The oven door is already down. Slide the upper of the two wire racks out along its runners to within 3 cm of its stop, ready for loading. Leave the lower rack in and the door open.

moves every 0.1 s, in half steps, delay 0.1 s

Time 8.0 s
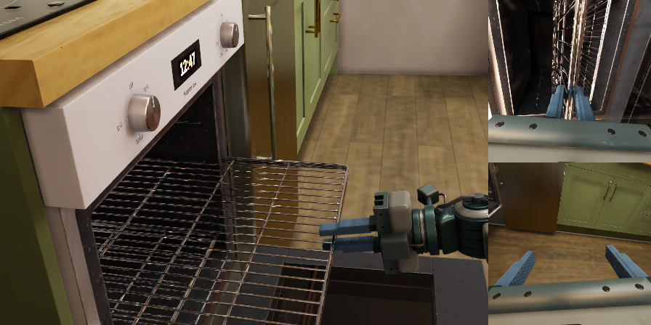C526 R757591572412528538531472591110e813563461 L524620425405519524519598495016e603591327

hold
L506498496499500496534
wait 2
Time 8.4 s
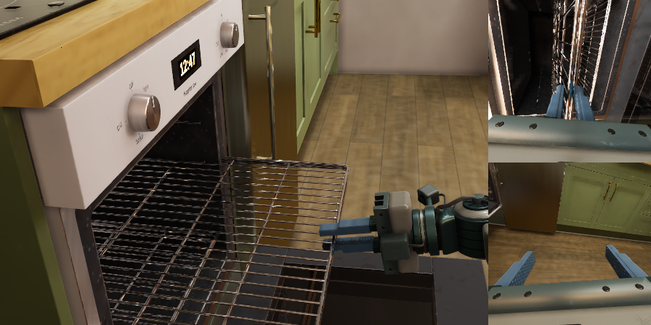C526 R757591572412528538531472591110e813563461 L524620425405519525518598495016e603591327

hold
hold
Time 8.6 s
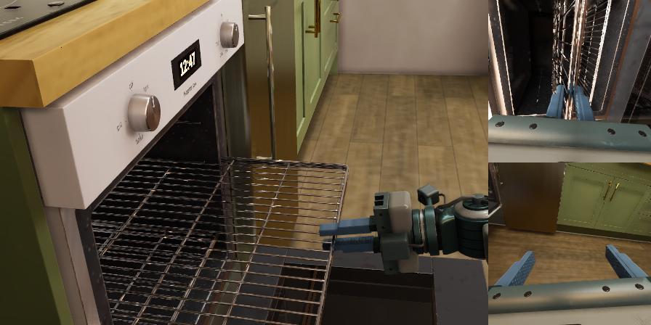C526 R757591572412528538531472591110e813563461 L524620425405519524519598495024e603591327

hold
hold
